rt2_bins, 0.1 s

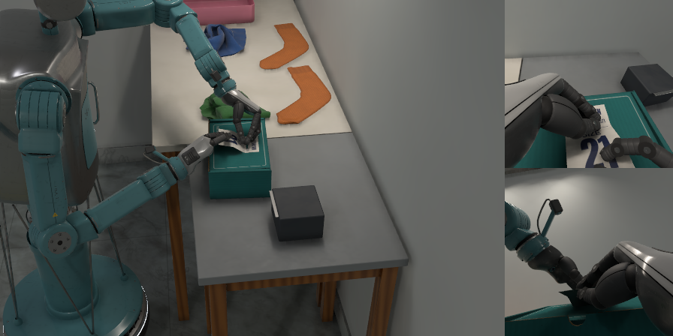R 497 -71 118, 70 70 -17, 55 -37 75, 0, tips 14 40 124, 21 48 125, 4 60 124. L 561 -78 108, -15 -70 -70, -97 -2 22, 0, tips 15 -41 124, 21 -51 126, 5 -51 124. Base. Camera 387 -1530 1119, 10 79 -60, 99 -13 0

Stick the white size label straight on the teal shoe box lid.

0 128 128 128 128 128 128 255 128 128 128 128 128 128 128 128 128 129 128 128 128 128 128 255 128 128 128 128 128 128 128 128 128 128 128 128
